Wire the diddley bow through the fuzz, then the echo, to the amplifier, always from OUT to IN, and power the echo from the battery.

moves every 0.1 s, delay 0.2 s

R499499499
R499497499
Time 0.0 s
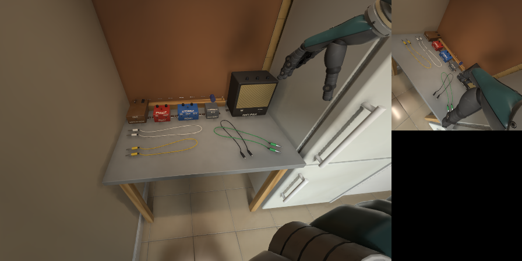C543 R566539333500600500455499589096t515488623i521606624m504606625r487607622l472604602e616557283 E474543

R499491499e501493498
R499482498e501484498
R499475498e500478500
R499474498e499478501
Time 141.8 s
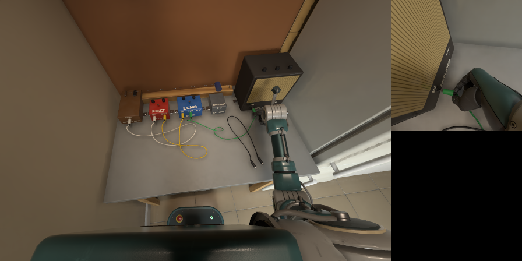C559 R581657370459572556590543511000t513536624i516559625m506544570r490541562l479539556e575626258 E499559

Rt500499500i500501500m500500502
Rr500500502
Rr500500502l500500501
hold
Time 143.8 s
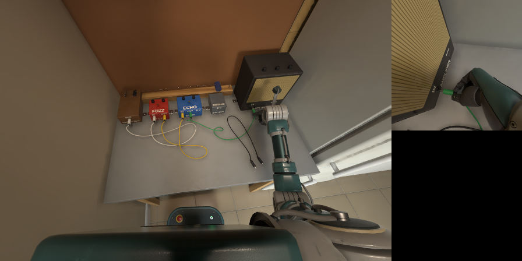C559 R581656370458572556590543512000t513542625i515561626m506544574r490541565l478539559e575626257 E499559

R496497509t506531484m500500497r500500497l501500497
R496497510m500500497r500500497l501501498
R496497511m500500497l500501498
Rm500500497r499500497l500500498
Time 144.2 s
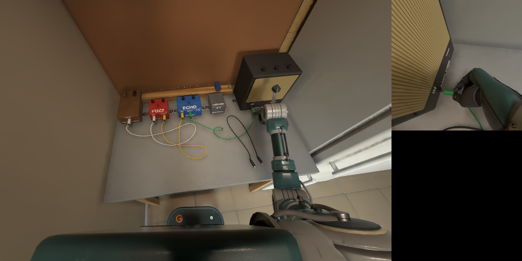C559 R581656371459572555590543511000t511544624i516559626m506544570r491541562l479539556e574626260 E499559

Rm500500497l500500498
Rm500500497r500501497l500501498
hold
R495497512m500500497r500501498l500501498
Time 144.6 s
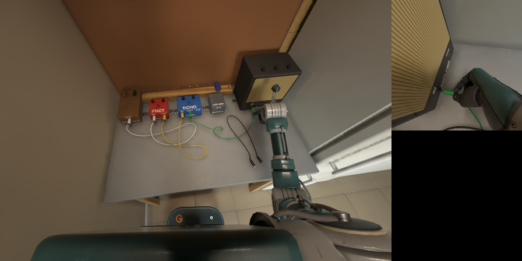C559 R581656372459573555590543510000t511544624i516559625m506544567r490541559l479540553e574626261 E499559

R494496514
R493496516
R493496518m500501499r500502499l500501500
R493496520
R493496522
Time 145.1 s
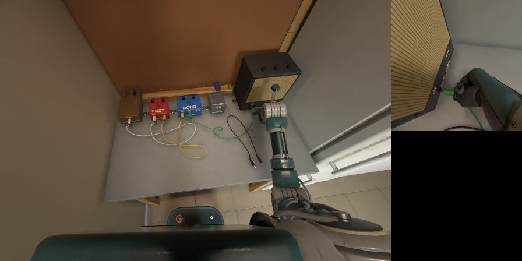C559 R581656372459573555590543510000t510544624i516559626m506544564r490542556l478541551e574626262 E499559

R492496523
R499502503500500500500 B500500500
R500505495
hold
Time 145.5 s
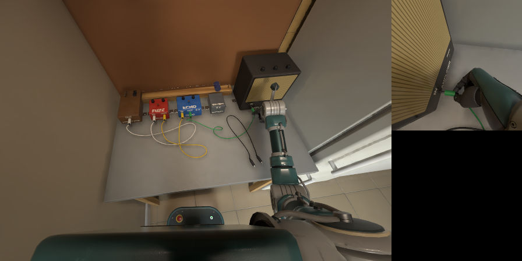C559 R581655375459573555590543510000t502545622i516561626m506545563r490543556l478542551e573625265 E499559

hold
hold
Rt515530486
Rt514520492i503477490m500499502r499499502l500499501
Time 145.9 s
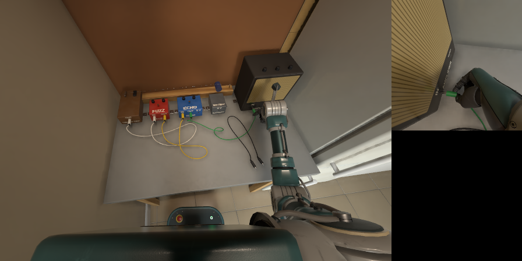C559 R582656372460574555590543508000t503543623i517559626m506546563r490543556l478542551e574625261 E499559

R498503497t512501499i500493497m500498507r500497506l501499503
Rt510488501i500505500m500498507r500498508l501498507
Rt510488501i499508501m500499508r500499507l501498506
Rt510489501i499509501m500500505
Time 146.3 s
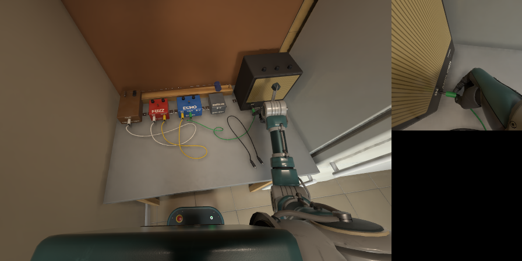C559 R582656372460574554590543508000t505540623i516558625m506544566r490542558l478541552e574625261 E499559

R499499500t506493500i499504500m500500502r500500502l500500502
Rt501499500m500500501
Rl500500501
Rt498502500
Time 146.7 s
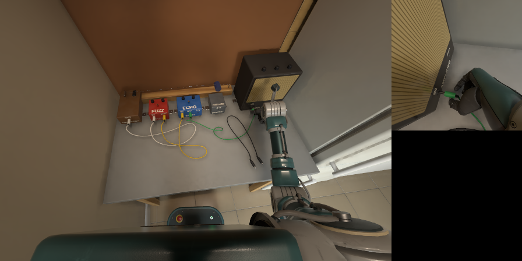C559 R582657371460574554590543509013t517527624i515566626m506543573r490541565l479539559e574626260 E499559

hold
R499500500501499500500
R498500500502499500500
R497500500503499500500
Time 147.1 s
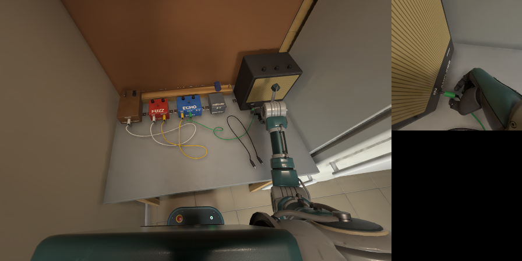C559 R582657371459574554590543509012t515528624i515566625m507543574r490541566l479539559e574626260 E499559

R497500500503499500500
hold
hold
R499499500
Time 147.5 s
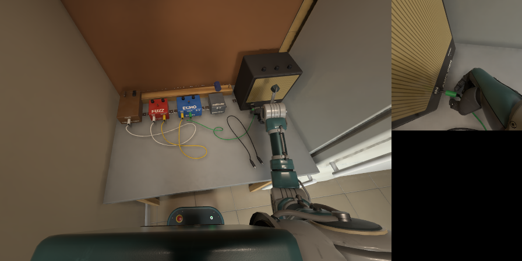C559 R581657372459572556590543512011t515528624i515566625m507543574r490541566l479539559e574626259 E499559

hold
hold
R499498500
R499496501t500502500i500497500
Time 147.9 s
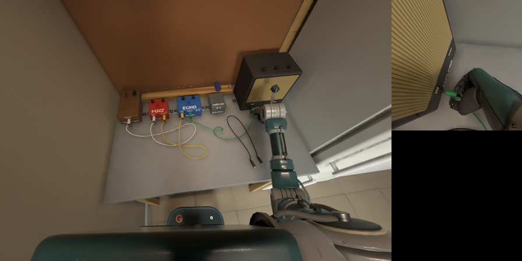C559 R581657372458571556590543512011t515528624i515566625m507543574r490541566l479539559e574626259 E499559

Rt500504500i500495500
R499498500t500504500
R499499500t500504500i501495500
Rt500504500i501495500
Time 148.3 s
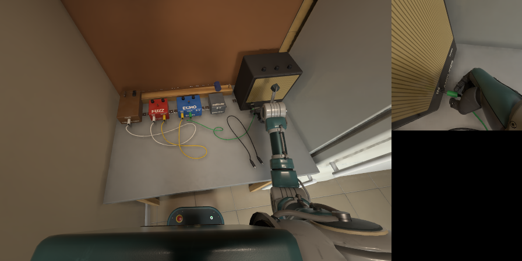C559 R581656373458571556590543512007t515531624i515562625m507543574r490541566l479539559e574626260 E499559

Rt500504500i501495500
Rt500503499i500496499
Rt501511496i502488495m500500498r500500498l500500498
Rt502519493i503481492m500500497r500500497l501500497
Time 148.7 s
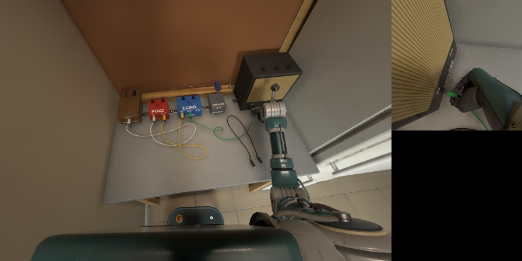C559 R581656373458572556590543512003t515533625i516559626m507543574r490541566l479539559e573626260 E499559

Rt502521492i503481491m500500497
Rt502521492i504481492m500500497r500500497l501501497
Rm500500497r500500497
Rm500500497l500500498
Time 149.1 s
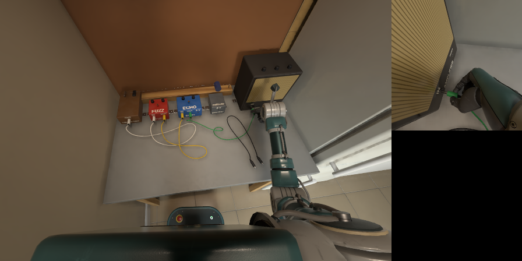C559 R581656373458572556590543512001t515534624i516557625m507543571r490541563l479539557e573626260 E499559

Ri499480491m500500497r500500497l500500498
hold
Rt503524490i500477489m500500497r500501497l500501498
R498499499t505528488i505473487m500500497l500501498
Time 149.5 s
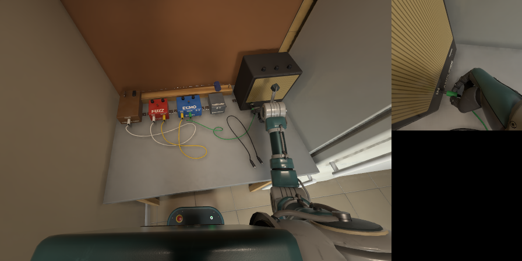C559 R581656373459572556590543512001t515535624i518557625m507543567r490541559l479540554e573626260 E499559

R497499499t505529487i505473486
R497499500m500501498r499501499l500501499
R498499502
R498499503
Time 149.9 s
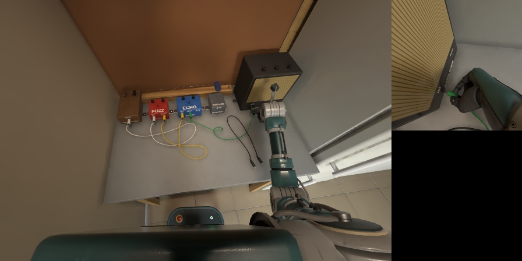C559 R580656373458571556590543512000t515535624i516557625m507543564r490541557l478541551e573626260 E499559

R498500504
R497500505
R497499505
R497498505
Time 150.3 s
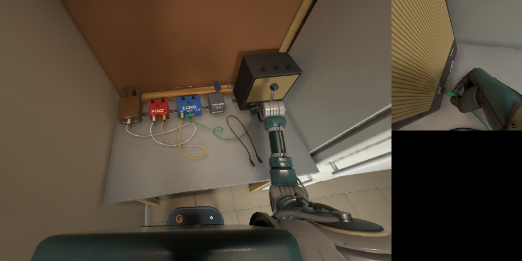C559 R580656374459572556590543512001t514535624i516557625m507544563r490542557l478542551e573626261 E499559

R497499506
hold
hold
hold
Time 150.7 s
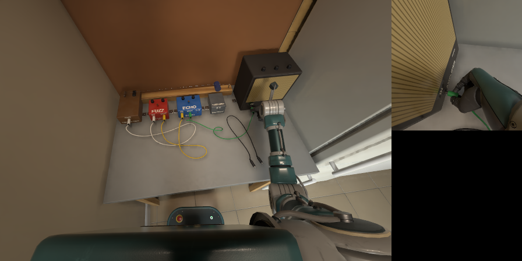C559 R580656375459572556590543512001t514535624i516557625m507544563r490542557l478542551e572625263 E499559

Rt503515495i502485494
Rt499500500i500499500
Rt500499500i500501500
Rt500498500i500501500
Rt501498500i500501500
Rt500497500i500501500
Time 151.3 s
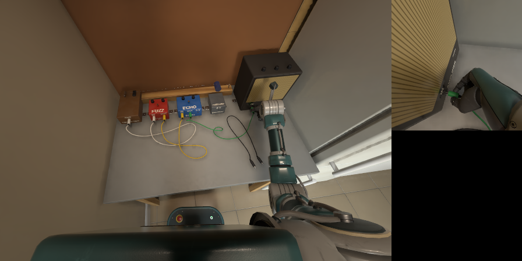C559 R580656376459572556590543512003t513534624i516560626m507544563r490542557l478542551e572625263 E499559

Rt500497500i500503499
hold
hold
Rt501499500m500500502r500500502l500499501
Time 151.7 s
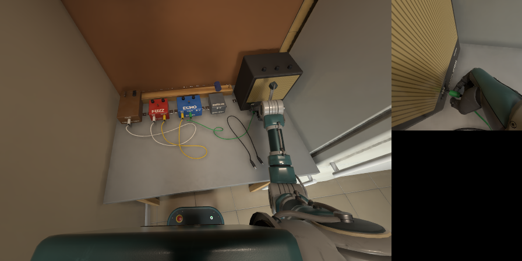C559 R579656376458571556590543512008t514531624i516562625m507544563r490542557l478542551e572625263 E499559

R500499496m500497504r500499504l500500503
R502499491i500501501m500499507r500499503l500499503
R503499487m500500504r500499506l501498506
R503500486m500500503
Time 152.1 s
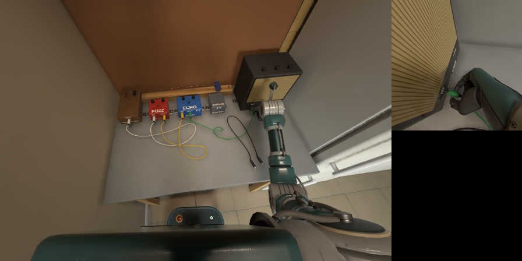C559 R580656375458571556590543512009t515530624i516564625m507543566r490541559l478541553e572625262 E499559

R501499490t500499501m500500502r500499505
R500500495r500500502l500500502
Rm500500502
Ri499500500m499500502
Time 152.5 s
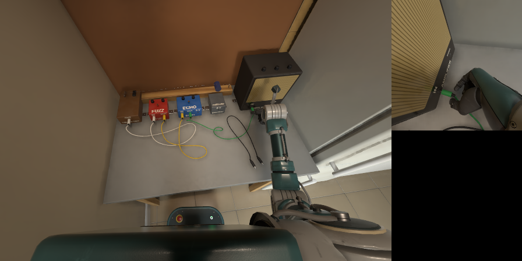C559 R581656371458571556590543512010t514529624i516565626m507543570r490540565l479539558e574626258 E499559

Rm499500502
Rm500501502
hold
R498499500
Rm500500501
R499499500
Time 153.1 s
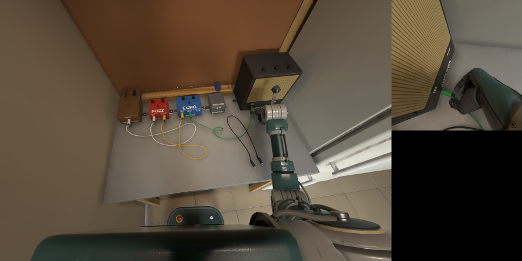C559 R581656371458572556590543512011t514529625i515565626m507543573r490540566l478539559e574626258 E499559

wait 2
Rt501504500i501496500
Rt501506500i501494500
Rt501506500i501494500
Rt500506500i500494500
